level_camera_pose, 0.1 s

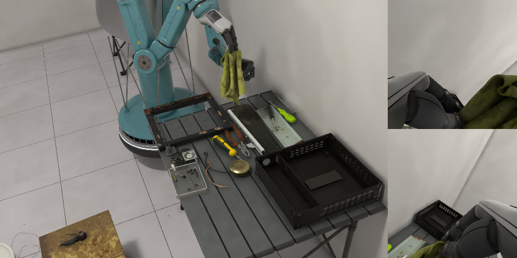R 67 592 1154, 33 94 0, 44 -15 -89, 0, tips 16 40 125, 22 53 126, 3 48 126. L 100 726 1193, -15 -2 -99, -99 0 15, 0, tips 15 -42 125, 22 -51 125, 5 -51 125. Camera 906, -6 62 78, 100 10 0
R517648539533594500544485411000t500500500i500500500m500500500 L525682548485498401401500515000t500500500i500500500m500500500

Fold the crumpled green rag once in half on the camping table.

Rt503539478i497473486m502487492 L524680547474502403403499526000t506464481i496523487m500512493
